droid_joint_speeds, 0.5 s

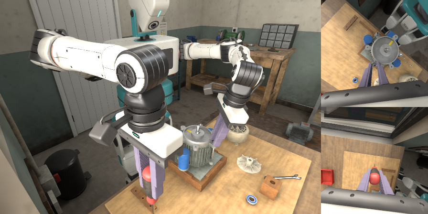R joints 120 31 -124 58 -60 90 99, 583 -299 260, 0 0 -100, -98 -18 0, 29. L joints 100 3 -97 54 113 -96 109, 509 9 185, -20 -4 -98, -83 54 15, 18. Torso joints 388. Base. Camera 808 -420 597, -73 49 -49, 57 82 -2

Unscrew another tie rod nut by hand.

[0.00, 0.00, 0.00, 0.00, 0.00, 0.00, 0.00, 1.00, -0.08, 0.01, 0.15, 0.00, -0.14, -0.07, -2.05, 0.86, 0.000, 0.000, 0.000, 0.000]
